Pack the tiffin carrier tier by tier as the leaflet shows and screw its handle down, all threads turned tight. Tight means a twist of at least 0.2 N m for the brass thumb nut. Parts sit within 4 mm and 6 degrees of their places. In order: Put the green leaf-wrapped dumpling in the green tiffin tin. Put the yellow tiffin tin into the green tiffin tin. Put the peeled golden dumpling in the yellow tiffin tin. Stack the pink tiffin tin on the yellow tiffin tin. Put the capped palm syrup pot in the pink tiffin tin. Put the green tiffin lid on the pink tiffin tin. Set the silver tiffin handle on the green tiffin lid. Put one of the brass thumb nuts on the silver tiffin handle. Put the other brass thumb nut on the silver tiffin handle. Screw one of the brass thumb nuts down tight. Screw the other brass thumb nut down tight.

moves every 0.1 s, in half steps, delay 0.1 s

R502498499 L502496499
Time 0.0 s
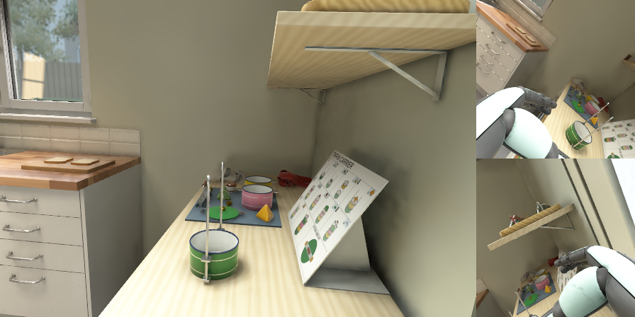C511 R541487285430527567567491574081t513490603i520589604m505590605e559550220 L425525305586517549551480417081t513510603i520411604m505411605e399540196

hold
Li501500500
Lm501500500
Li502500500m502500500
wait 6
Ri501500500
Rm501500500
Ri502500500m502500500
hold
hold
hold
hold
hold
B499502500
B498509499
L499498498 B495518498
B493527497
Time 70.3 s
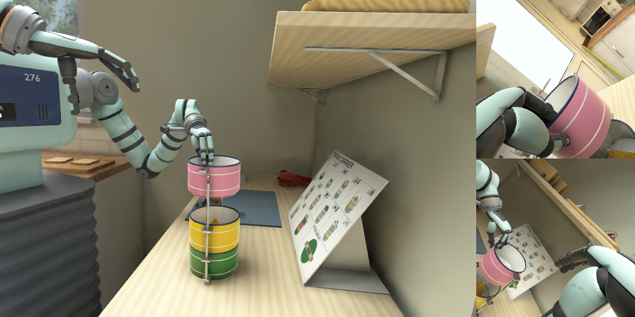C511 R444498362538591519581458540081t513490603i520589604m505590605e378495282 L480535416523591466452540578000t512468604i520458605m505457606e421555483

hold
L496496501498494501500
L496496501496488500500
L496494501496488500500
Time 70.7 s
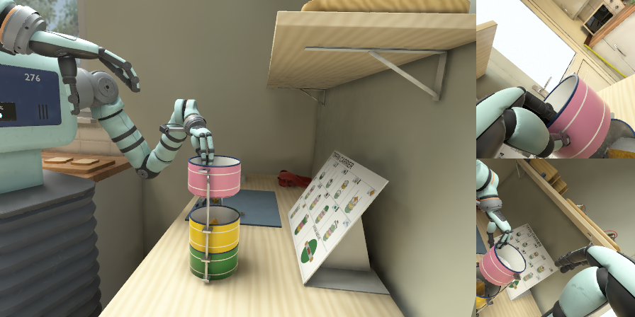C511 R444498362538591519581458540081t513490603i520589604m505590605e378495282 L480535416523591467450541576000t512468604i520458605m505457606e420555483

L496494501497490499500
hold
hold
L498502501500498500500
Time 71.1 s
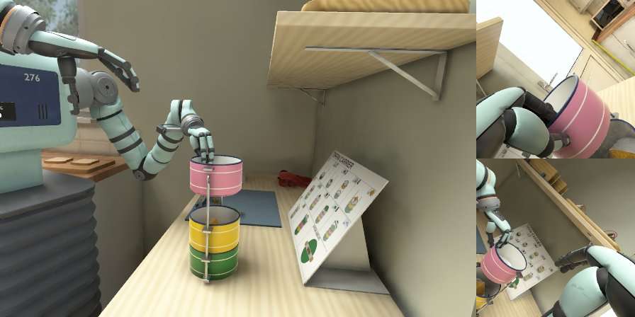C511 R444498362538591519581458540081t513490603i520589604m505590605e378495282 L480535416526591467445542573000t512468604i520458605m505457606e418556481

L498506501
L496506500
L496506500
L498506501t503485494m499509495
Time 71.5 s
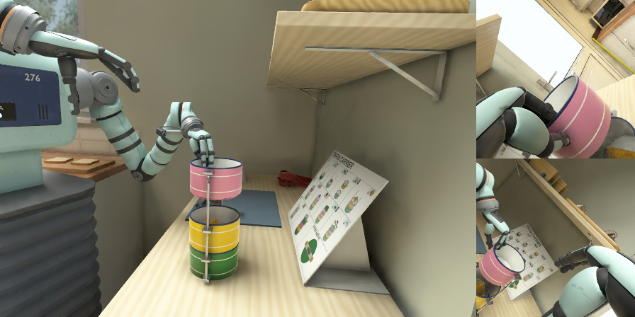C511 R444498362538591519581458540081t513490603i520589604m505590605e378495282 L480537416526591467445542572000t512468604i520458605m505457606e417557481

L498506501
L498512501
L496516501
L496508501e488506492
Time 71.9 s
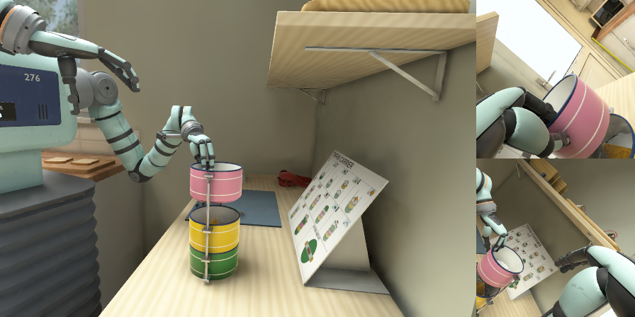C511 R444498362538591519581458540081t513490603i520589604m505590605e378495282 L480540416526591467445542572000t512467604i520458605m504457606e415558480

hold
L497496499
hold
L498500501
